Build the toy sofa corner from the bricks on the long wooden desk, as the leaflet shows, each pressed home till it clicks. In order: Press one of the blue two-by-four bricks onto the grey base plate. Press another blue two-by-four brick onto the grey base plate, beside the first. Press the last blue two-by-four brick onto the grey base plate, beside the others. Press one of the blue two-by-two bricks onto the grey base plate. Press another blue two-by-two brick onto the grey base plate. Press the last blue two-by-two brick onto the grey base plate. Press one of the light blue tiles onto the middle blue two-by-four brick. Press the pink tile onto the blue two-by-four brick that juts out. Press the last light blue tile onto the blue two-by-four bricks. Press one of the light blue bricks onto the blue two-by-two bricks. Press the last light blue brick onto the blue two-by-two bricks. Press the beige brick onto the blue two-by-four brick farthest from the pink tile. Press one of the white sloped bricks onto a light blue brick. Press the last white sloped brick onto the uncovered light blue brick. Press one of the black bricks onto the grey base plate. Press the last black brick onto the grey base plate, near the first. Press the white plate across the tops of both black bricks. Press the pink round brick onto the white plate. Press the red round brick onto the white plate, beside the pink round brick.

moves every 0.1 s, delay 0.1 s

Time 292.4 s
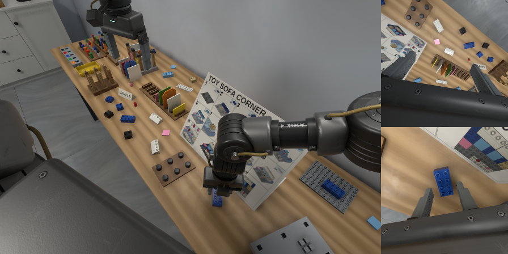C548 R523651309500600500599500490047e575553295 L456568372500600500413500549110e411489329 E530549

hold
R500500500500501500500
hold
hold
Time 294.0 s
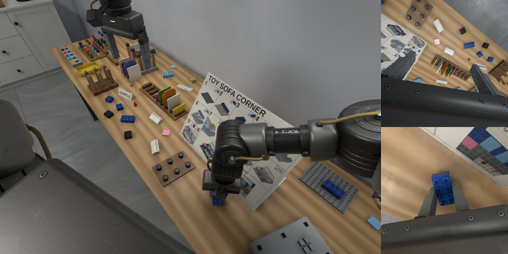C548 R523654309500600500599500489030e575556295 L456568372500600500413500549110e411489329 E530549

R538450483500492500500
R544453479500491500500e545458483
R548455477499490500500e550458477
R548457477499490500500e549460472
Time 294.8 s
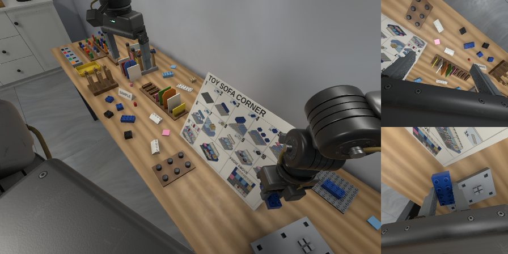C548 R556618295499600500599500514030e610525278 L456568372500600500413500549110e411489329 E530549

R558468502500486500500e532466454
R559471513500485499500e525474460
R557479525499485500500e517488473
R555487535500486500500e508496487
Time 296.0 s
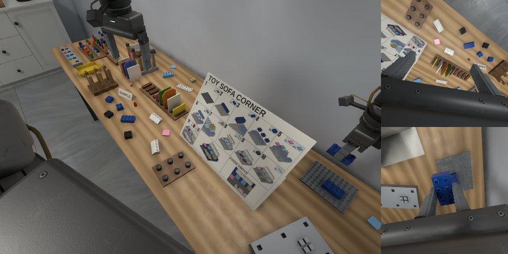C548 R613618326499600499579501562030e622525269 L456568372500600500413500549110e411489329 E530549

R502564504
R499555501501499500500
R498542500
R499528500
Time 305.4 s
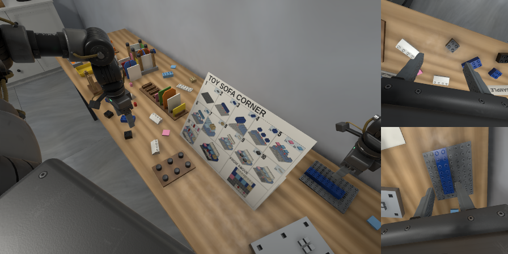C548 R622633320500600500577500564041e630537264 L435631376500600500425500567080e390540341 E530549

R526456462 L483521542501467501500
R525458463 L484523540501469501500
R525460465 L486526535501473500500
R522464468 L488526529501477500500
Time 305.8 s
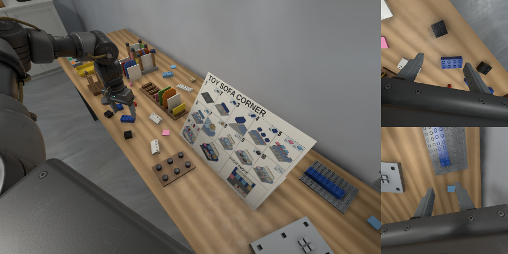C548 R632615305500600501577500564041e639525247 L427640392500600499404500527080e397544346 E530549

R517471474 L492524519501485500500
R511480483 L497520510501492500500
R506490491 L499512504
hold
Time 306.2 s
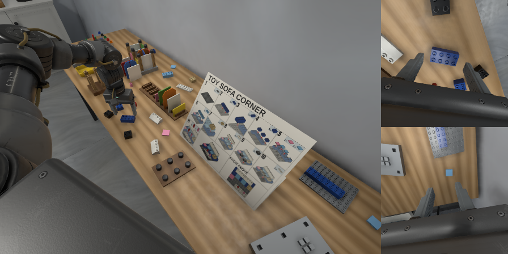C548 R640603295500600500577500564041e643518235 L424650401500600500400500504080e404551350 E530549

hold
hold
hold
L500509501
L500517502
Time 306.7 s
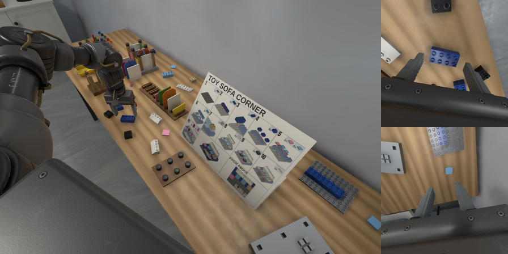C548 R640602294500600500577500564041e643518235 L424651401500600500400500504080e404551351 E530549

L500519502
L501515501500500500460
L500509500500500500460
L500503499500500500460
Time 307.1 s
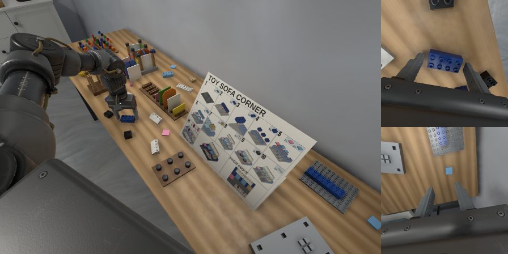C548 R640603294500600500577500564041e643518235 L424658402500600500400500504080e407555351 E530549

L500500500500500500460
L500499500500500500490
L500500500500500500490
L500498500500500500490
L500489500
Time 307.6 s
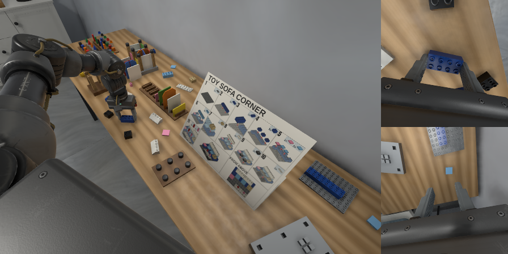C548 R640602294500600500577500564041e643518235 L424658402500600500400500504063e407556352 E530549

L502478498500502500500
L512467488500507500500
L523462477500513500500
L534463468500518500500
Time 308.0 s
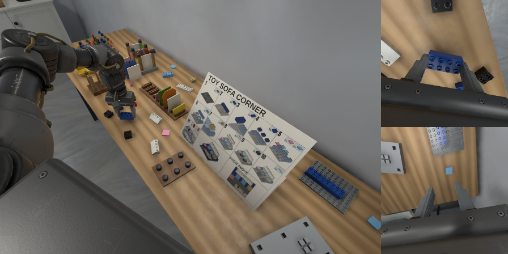C548 R640603294500600500577500564041e643518235 L426651400500600500400500507063e404552350 E530549

L540469462499522500500
L543476460499524500500
L545478459499524500500
L545480458499524500500e511486505
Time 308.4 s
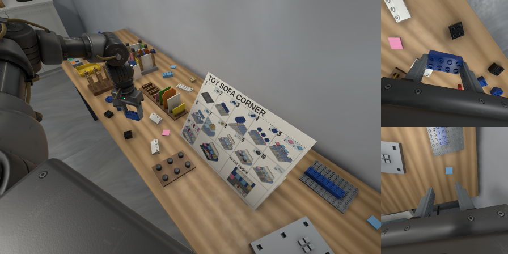C548 R640602294500600500577500564041e643518235 L441638386500600501406500535063e400545348 E530549

L545480457499525500500e516484507
L545480457499525500500e522484509
L546480457499525500500e528478510
L547480457499525500500e535476511
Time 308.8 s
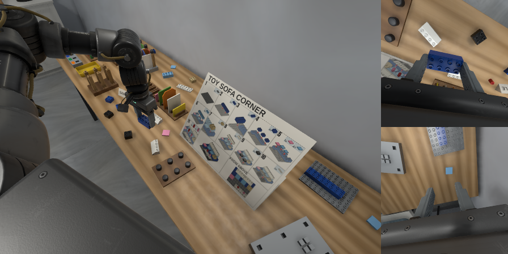C548 R640603294500600500577500564041e643518235 L458630370500600501423499564063e405539350 E530549

L545481458499525500500e539477510
L545481457499525500500
L545480457499525500500
L545480457499525500500
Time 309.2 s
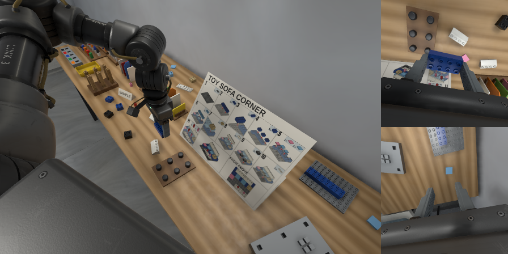C548 R640602294500600500577500564041e643518235 L476622354500600501450499586063e420530355 E530549

L545481458500524500500
L545481458500524500500e558478499
L544481458499524500500e558477494
L544480458499525500500e557477490
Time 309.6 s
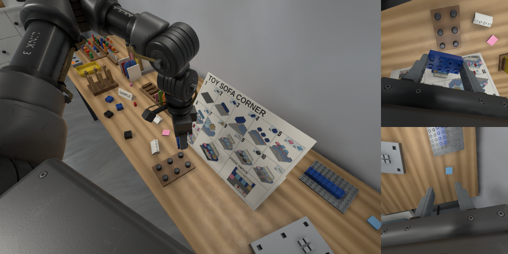C548 R640603294500600500577500564041e643518235 L494614337500600501482499598063e442522356 E530549

L543481458499524500500e556480487
L539482463500522499500
L534485468500518499500
L525489477500514500500
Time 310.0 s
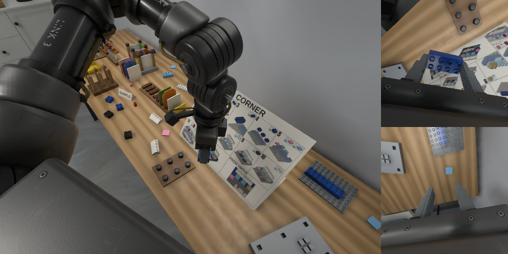C548 R640603294500600500577500564041e643518235 L512607321500600501514499599063e464514352 E530549

L516493484499509500500
L508496492499505500500
hold
hold
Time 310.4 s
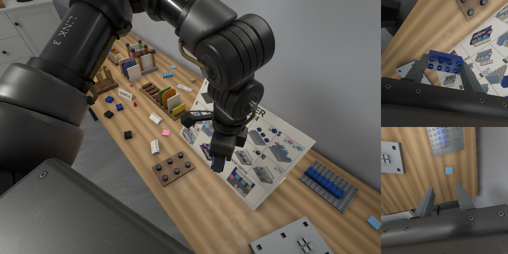C548 R640603294500600500577500564041e643518235 L519603313500600500529500596063e474511348 E530549

hold
L500500500
B500500498
B500500490
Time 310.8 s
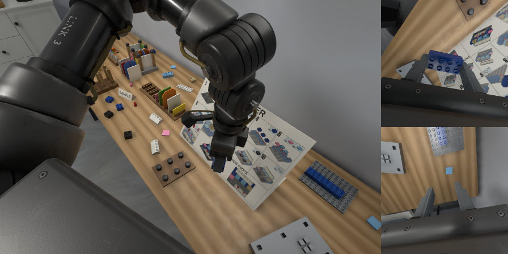C548 R640603294500600500577500564041e643518235 L519603313500600500529500596063e474511348 E530549

B500500479
R501500499 B500500467
R502500498 B500500457
L502500499 B500500447
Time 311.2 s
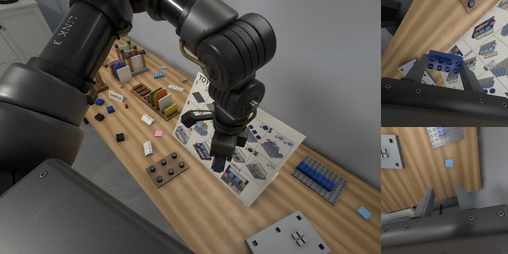C548 R640603294500600500577500564041e643518237 L520603313500600500529500596063e472511347 E530549

R501500498 B500500439
B500500432
R500500498500501500500 B500500426
B500500420
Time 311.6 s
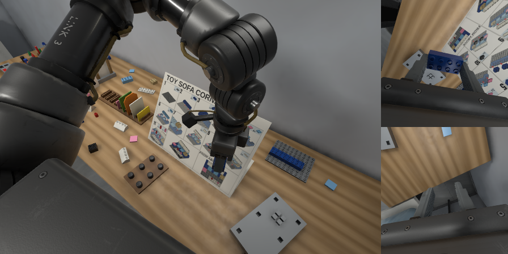C548 R641603293500600500577500564041e642518238 L520603313500600500529500596063e471511347 E530549

B500500417
B500500416
B500500417
B500500419
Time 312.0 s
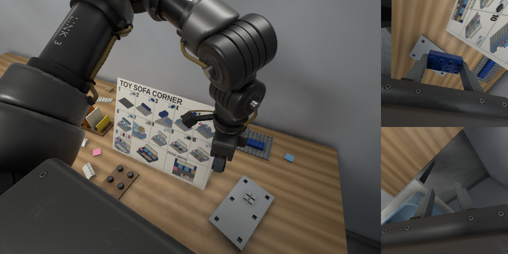C548 R640603293500600500578500563041e642518239 L520603313500600500529500596063e470511347 E530549

B500500422
B500500426
B500500434
B500500440
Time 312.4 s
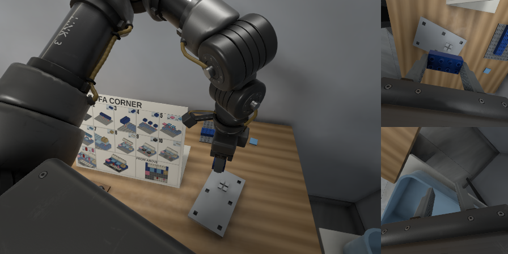C548 R640603293500600500578500563041e642518238 L520603313500600500529500596063e471511347 E530549

R499499501 B500500450
B500500459
B500500469
R499500501 B500500480
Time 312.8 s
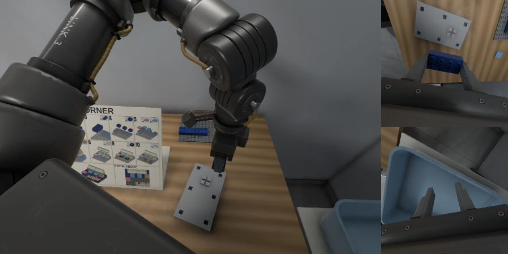C548 R640603294500600500578500563041e643518236 L520603313500600500529500596063e473511348 E530549

R499500501 L499500500
R499500502500499500500 L498500500
hold
hold
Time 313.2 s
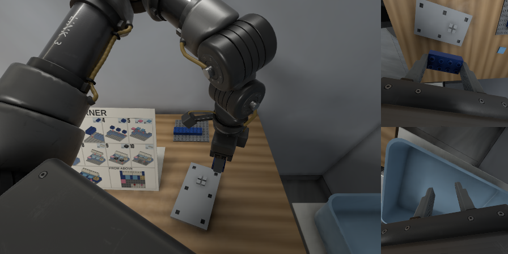C548 R640603294500600500577500564041e643518235 L519603313500600500529500596063e474511348 E530549

hold
R500500499
hold
hold
